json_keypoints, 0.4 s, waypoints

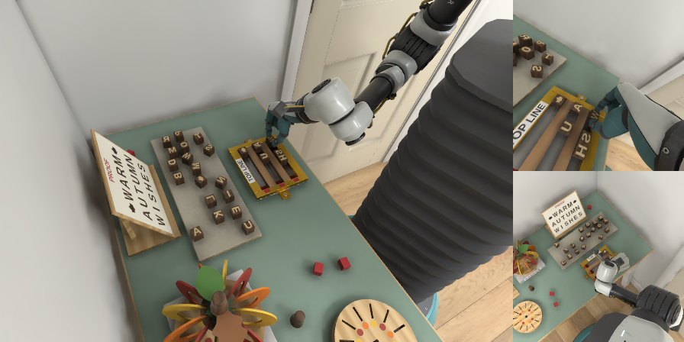R 233 -414 36, 15 -8 -99, -35 -94 2, 7, tips 16 31 124, 16 60 125, 6 45 63, -10 42 56, -22 42 51. Base. Camera 707 -90 597, -50 -38 -78, -68 73 8
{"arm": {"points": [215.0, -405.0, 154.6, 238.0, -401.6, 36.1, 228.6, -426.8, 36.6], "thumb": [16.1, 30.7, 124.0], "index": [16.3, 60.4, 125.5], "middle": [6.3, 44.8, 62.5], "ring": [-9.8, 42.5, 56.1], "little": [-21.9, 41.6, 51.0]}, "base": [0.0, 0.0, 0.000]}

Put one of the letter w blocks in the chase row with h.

{"arm": {"points": [215.2, -405.4, 149.3, 237.0, -405.2, 30.9, 230.0, -424.0, 31.3], "thumb": [16.7, 39.7, 121.4], "index": [17.1, 51.6, 122.5], "middle": [6.3, 44.8, 62.4], "ring": [-9.9, 42.7, 56.0], "little": [-21.3, 40.8, 51.2]}, "base": [0.1, 0.1, 0.000]}
